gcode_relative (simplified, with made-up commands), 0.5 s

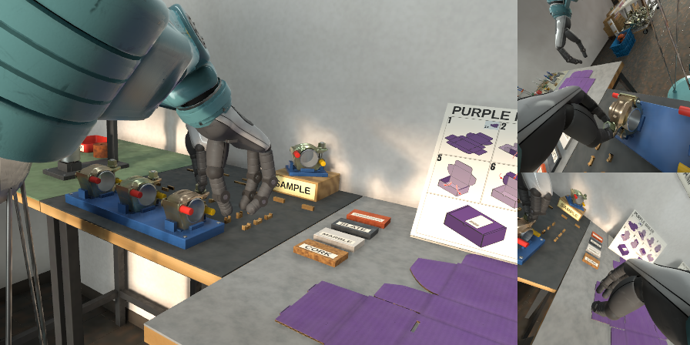R 396 -179 147, 1 0 -100, 98 18 1, 16, tips 15 31 124, 21 62 125, 4 63 125. L 432 94 95, 0 0 -100, -1 100 0, 3, tips 10 -34 124, 16 -59 125, 7 -45 63. Base. Camera 181 -684 335, 42 87 -25, 90 -42 6

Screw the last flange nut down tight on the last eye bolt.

T1 G91 G1 X0.0 Y0.0 Z0.0 A0.0 B0.0 C0.0 S16.6
T2 G91 G1 X-0.3 Y-0.4 Z0.8 A-0.4 B0.2 C4.1 S0.0
T2 M100 (thumb) 3.2 0.0 0.5
T2 M100 (index) -0.3 -1.5 1.6
